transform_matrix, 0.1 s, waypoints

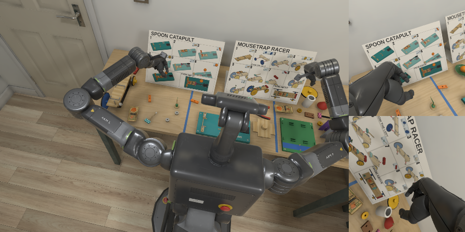R 623 -443 208, 11 -42 -90, 97 26 0, 22, tips 15 21 124, 15 72 125, 6 44 74, -10 40 66, -22 39 60. L 515 275 208, 0 -40 -92, -100 0 0, 12, tips 16 -28 124, 15 -66 125, 7 -44 74, -10 -40 66, -21 -39 60. Base. Camera -273 95 1023, 55 9 -83, 19 -98 2
right matrix: -0.231 0.967 0.110 0.623 0.869 0.256 -0.423 -0.443 -0.437 -0.002 -0.899 0.208; gripper: 0.022; thumb: 0.015 0.021 0.124; index: 0.015 0.072 0.125; middle: 0.006 0.044 0.074; ring: -0.010 0.040 0.066; little: -0.022 0.039 0.060
left matrix: -0.002 -1.000 -0.001 0.515 -0.915 0.002 -0.402 0.275 0.402 0.000 -0.915 0.208; gripper: 0.012; thumb: 0.016 -0.028 0.124; index: 0.015 -0.066 0.125; middle: 0.007 -0.044 0.074; ring: -0.010 -0.040 0.066; little: -0.021 -0.039 0.060
base: 0.000 0.000 0.000

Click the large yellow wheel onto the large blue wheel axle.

right matrix: -0.230 0.967 0.107 0.622 0.871 0.254 -0.421 -0.442 -0.434 -0.003 -0.901 0.208; ring: -0.010 0.040 0.065; little: -0.021 0.039 0.060
left matrix: -0.002 -1.000 0.000 0.514 -0.914 0.002 -0.405 0.276 0.405 -0.001 -0.914 0.208; gripper: 0.011; index: 0.015 -0.065 0.125; middle: 0.006 -0.044 0.073
base: 0.000 -0.055 0.000
